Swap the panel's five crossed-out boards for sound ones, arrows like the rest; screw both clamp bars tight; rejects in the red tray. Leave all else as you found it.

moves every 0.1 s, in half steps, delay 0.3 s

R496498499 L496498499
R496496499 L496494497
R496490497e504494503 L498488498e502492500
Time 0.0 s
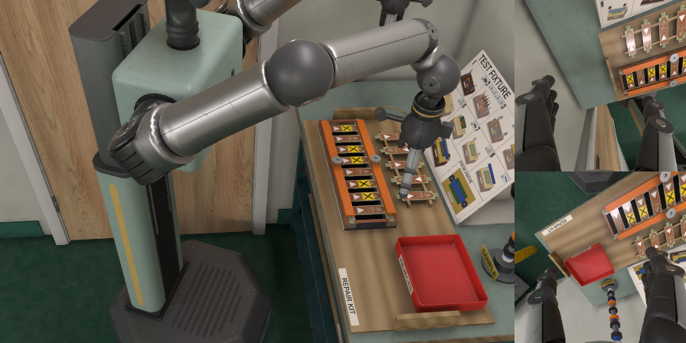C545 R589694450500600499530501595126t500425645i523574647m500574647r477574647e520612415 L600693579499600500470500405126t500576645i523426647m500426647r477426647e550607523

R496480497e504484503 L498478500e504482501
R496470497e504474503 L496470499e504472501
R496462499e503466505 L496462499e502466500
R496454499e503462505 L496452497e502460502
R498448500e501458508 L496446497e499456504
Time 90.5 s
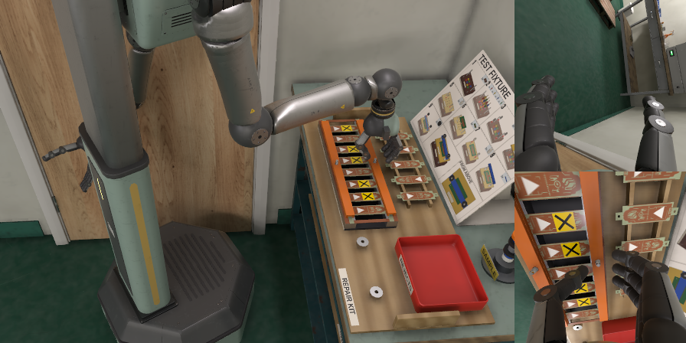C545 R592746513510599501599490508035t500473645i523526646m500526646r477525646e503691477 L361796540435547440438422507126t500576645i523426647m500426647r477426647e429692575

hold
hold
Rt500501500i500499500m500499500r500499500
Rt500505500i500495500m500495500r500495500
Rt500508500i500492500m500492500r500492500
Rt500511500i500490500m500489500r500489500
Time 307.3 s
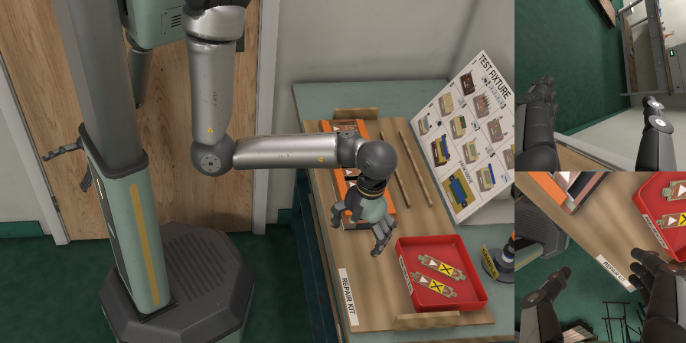C545 R566734435500600500583500444090t500445645i523553647m500554647r477553647e484689452 L361796540435547440438422507126t500576645i523426647m500426647r477426647e429692575

hold
hold
hold
hold
hold
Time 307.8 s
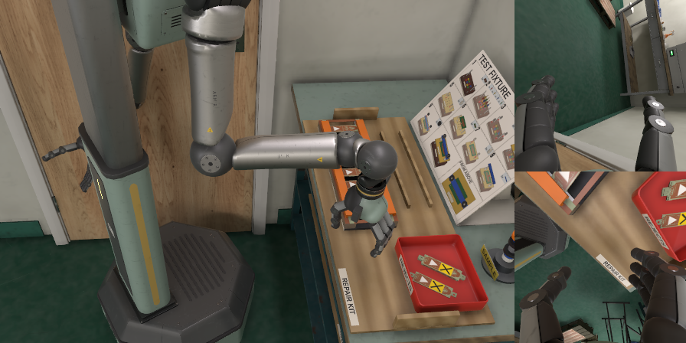C545 R566734435500600500583500444090t500445645i523553647m500554647r477553647e484689452 L361796540435547440438422507126t500576645i523426647m500426647r477426647e429692575

hold
hold
hold
hold
hold
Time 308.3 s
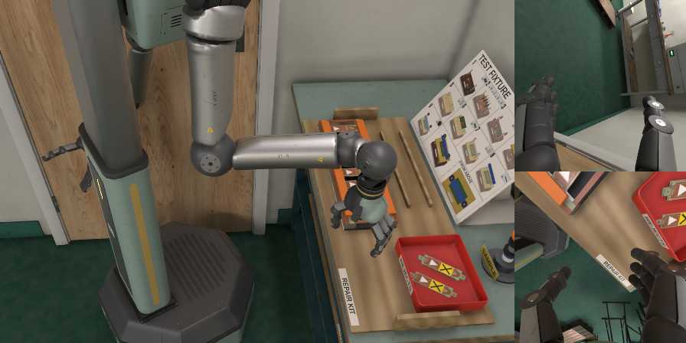C545 R566734435500600500583500444090t500445645i523553647m500554647r477553647e484689452 L361796540435547440438422507126t500576645i523426647m500426647r477426647e429692575

done
